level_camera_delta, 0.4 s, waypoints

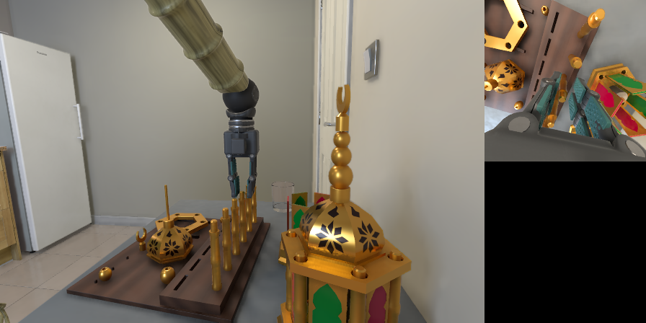R -3 170 629, 0 100 0, 98 0 -18, 26. Base. Camera 334, 0 16 99, 100 3 0

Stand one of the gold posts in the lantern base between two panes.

R500503499500500500500 B500500500
